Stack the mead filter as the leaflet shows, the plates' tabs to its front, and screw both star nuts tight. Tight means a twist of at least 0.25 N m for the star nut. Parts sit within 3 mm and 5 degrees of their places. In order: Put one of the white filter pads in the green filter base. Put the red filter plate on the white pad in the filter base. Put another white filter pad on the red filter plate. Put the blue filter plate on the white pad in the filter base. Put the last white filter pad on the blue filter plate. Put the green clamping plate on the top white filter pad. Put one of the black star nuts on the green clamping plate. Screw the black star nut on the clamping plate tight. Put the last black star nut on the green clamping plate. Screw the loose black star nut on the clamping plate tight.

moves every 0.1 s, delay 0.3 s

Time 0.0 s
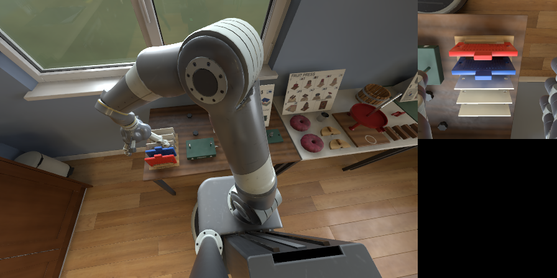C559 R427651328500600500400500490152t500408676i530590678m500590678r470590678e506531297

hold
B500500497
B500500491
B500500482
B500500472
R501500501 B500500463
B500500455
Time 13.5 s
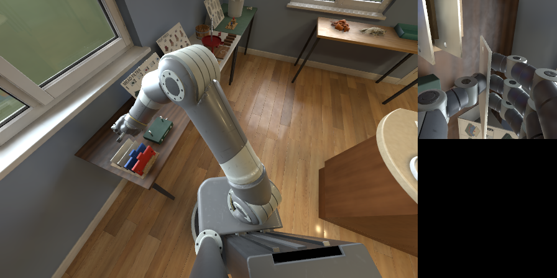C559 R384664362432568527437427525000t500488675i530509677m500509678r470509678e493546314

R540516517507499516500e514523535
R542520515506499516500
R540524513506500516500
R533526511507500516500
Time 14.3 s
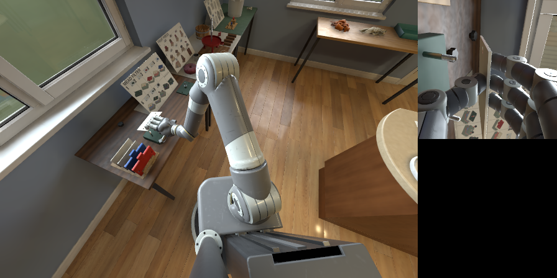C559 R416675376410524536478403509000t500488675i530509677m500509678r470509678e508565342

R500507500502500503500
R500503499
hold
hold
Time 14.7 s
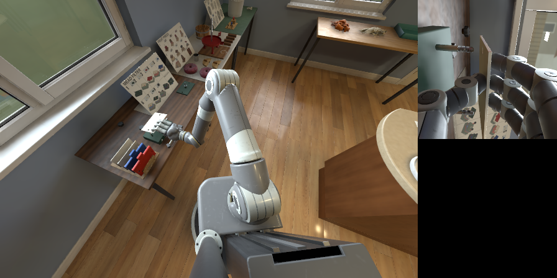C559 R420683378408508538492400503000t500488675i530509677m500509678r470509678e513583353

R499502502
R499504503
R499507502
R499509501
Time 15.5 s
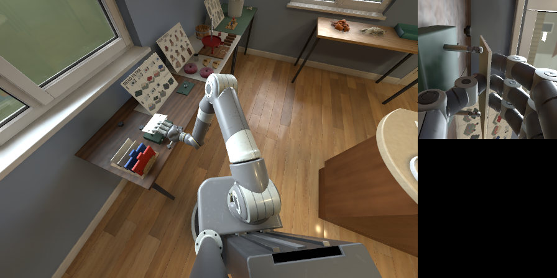C559 R419688378408507538493400502000t500488675i530509677m500509678r470509678e513588354

R498515501498500494500e489499496
R498513501498500495500e490497496
R498507501498500497500t500527485i500491496r500484494e493497497
hold
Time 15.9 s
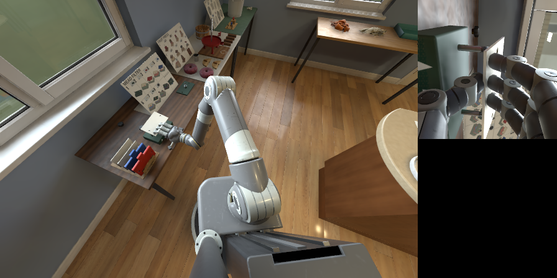C559 R419693379408512537489401504000t500487676i530507677m500509677r470511677e511590355

R498501501
Ri500488496
Rt500520490i500491497m500490496r500490496
Rt500507497i500497499m500497499r500496499
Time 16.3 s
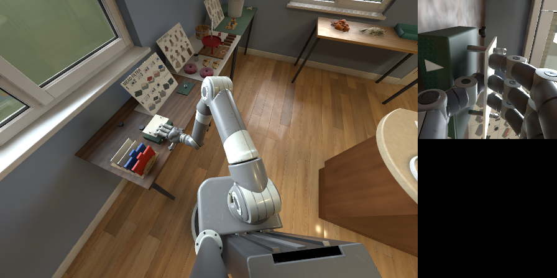C559 R419695379408515537486401505000t500488676i530509677m500509677r470510677e509590354

Rt500499500i500501500m500501500r500501500
Rt500498500i500502500m500502500r500502500
Rt500497500i500503500m500503500r500504500
Rt500497500i500504500m500504500r500504500
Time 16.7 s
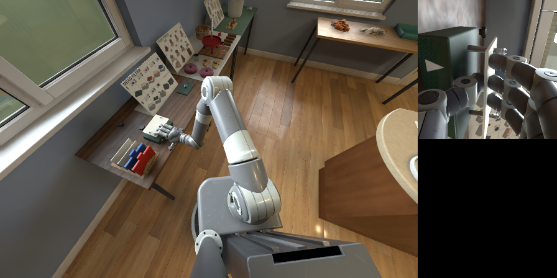C559 R419695378408515537486401506000t500487676i530509677m500510677r470510677e509590354

Rt500497500r500504500
Rt500497500r500502500
Rt500496500
hold
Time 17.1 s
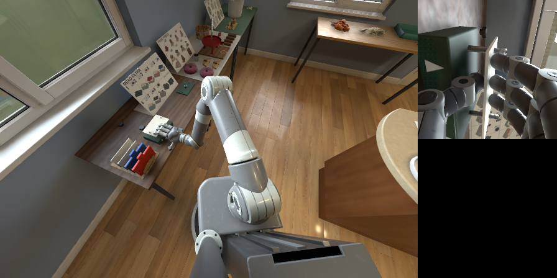C559 R419695379408516537486401506005t500484676i530513677m500513677r470514677e509590354

Rt500496500
R502502499t500496501
R505502498t500495501
R508503497
R510503496
R511502495t500499501
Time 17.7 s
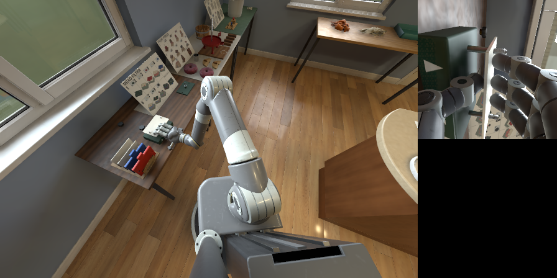C559 R419695379408516537485401506008t500483675i530514677m500514677r470515677e509589354

R511501496
R509500497t500502500i500501500m500501500
R506500497r500501501
R503500498i500502501m500502501
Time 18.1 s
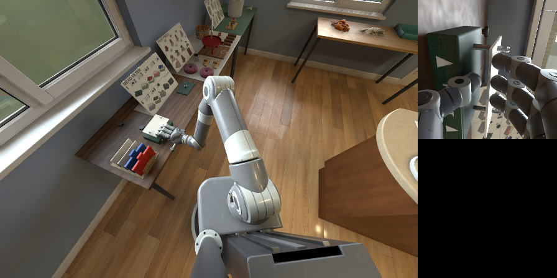C559 R423696377409516537485401506012t500480676i530514677m500514677r470515677e511590354

hold
hold
hold
R499498501
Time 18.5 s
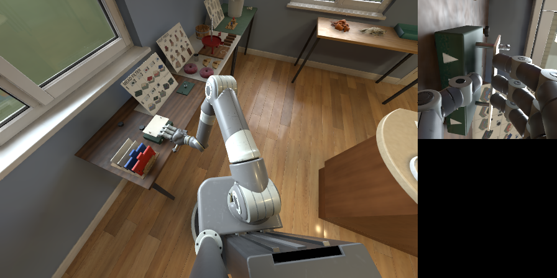C559 R426697376408516537485401506011t500481676i530515677m500515677r470516678e513590355

R497497502
R493497503
R490497503
R489498504
R489499505
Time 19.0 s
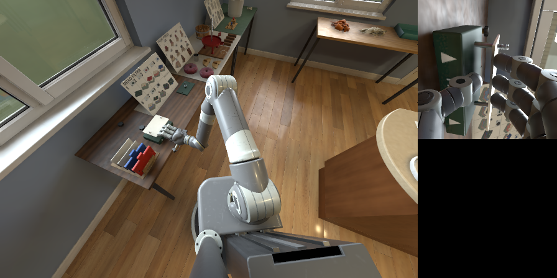C559 R426696376408516537486401506012t500481676i530516678m500516678r470516678e513589355

R491500504
R493500503
hold
hold
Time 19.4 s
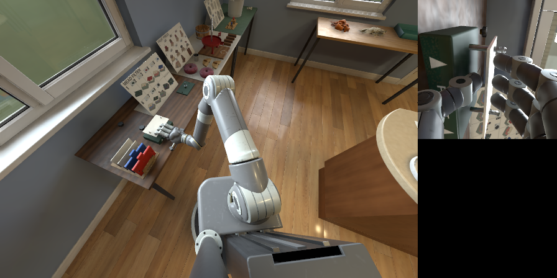C559 R421695378408515537486401506012t500481676i530516678m500516678r470516678e510589354

hold
Rt500504501i500495500m500495500r500494500
hold
Rt500504500i500494500m500495500r500494500
Rt500506500i500494500m500494500r500494500
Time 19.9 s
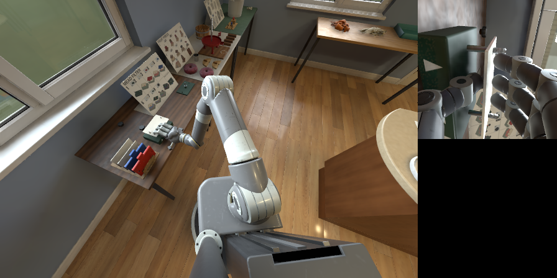C559 R419695379408516537485401506011t500482675i530516678m500516678r470516678e509589354

Rt500501500i500495500m500495500r500499500
R500501499t500510496i500495498m500495498r500494498
Rt500520489i500491495m500491495r500489494
Rt500528484i500487493m500488493r500485493
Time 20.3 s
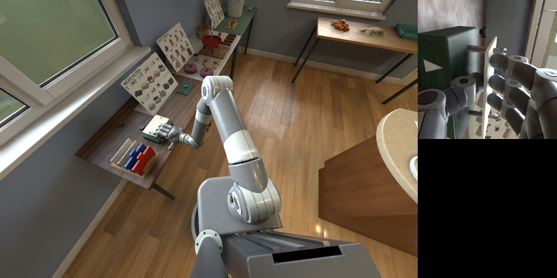C559 R419695379408516537485401506003t500485676i530511679m500511678r470511679e509589354

R500500499i500486493
R501500498t500525486i500485493m500487494
Rt500525487r500485493
R501500500
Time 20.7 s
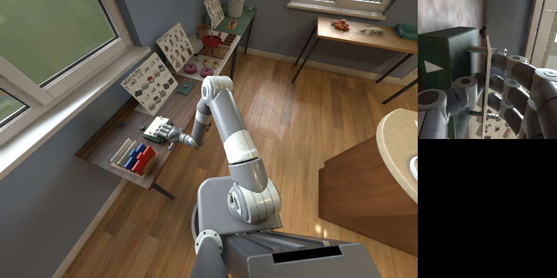C559 R419695378408515537486401506000t500488675i530510678m500510678r470509678e509590354

hold
hold
Rt500513494i500492497m500493497r500492497
Rt500500499i500499500m500499500r500499500
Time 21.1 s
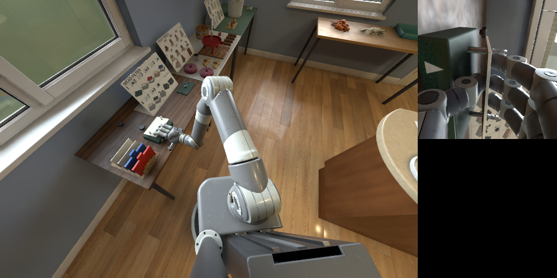C559 R419695378408515537486401506000t500488675i530510678m500509678r470509678e509590354

Rt500499500i500501500m500502500r500502500
Rt500498500i500503500m500503500r500503500
Rt500497500i500504500m500504500r500504500
Ri500504500m500504500r500504500
Rt500497500
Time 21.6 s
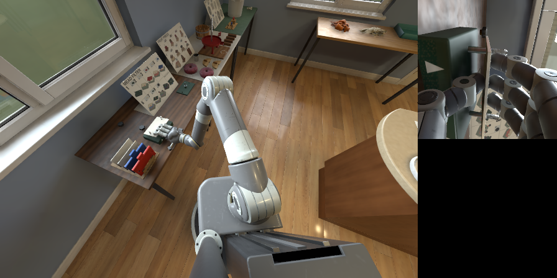C559 R419696378408516537486401506002t500486675i530511679m500511678r470510679e509590354

Rt500497500
hold
Rt500497500
R502501499t500497500
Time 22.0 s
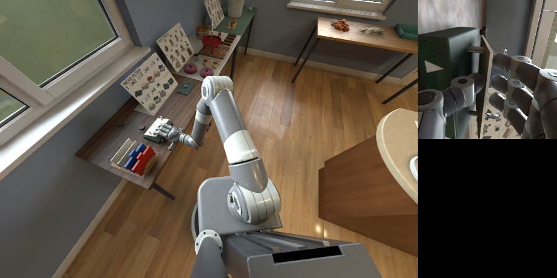C559 R419695378408516537485401506008t500484675i530515678m500515678r470514678e509590354

R504501498
R506501498t500497500
R509502497
R511502496t500501501i500501500r500502500
R512501495m500501500
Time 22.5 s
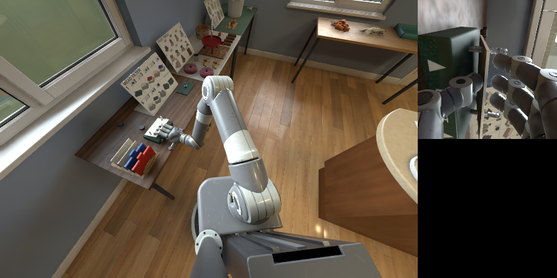C559 R420696378408516537485401506011t500482675i530515679m500515678r470515679e510589354

R510500496
R507500497t500501500
R504500499
hold
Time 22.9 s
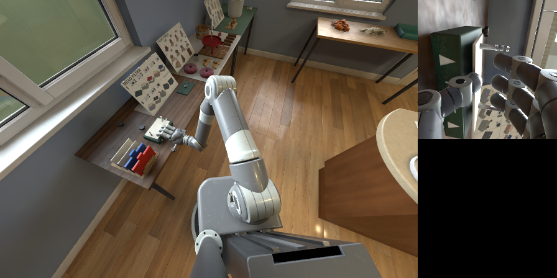C559 R425696376408516537485401506011t500481676i530516679m500516678r470516679e512590355

hold
R500500500t500499500
hold
R500499498499500499500t500495500i500504499m500504500r500504499
R498497496499500497500e492488494
R495493493498500494500i500504500m500504500
